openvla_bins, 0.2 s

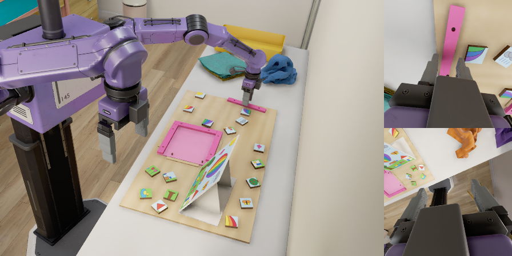R -140 31 796, -7 78 62, -52 50 -69, 94. L 251 -126 1710, -7 78 62, -44 53 -73, 39. Base. Camera 1781, 7 -78 -62

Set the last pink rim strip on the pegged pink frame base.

128 128 128 128 128 128 255 129 134 132 129 127 126 107 128 128 128
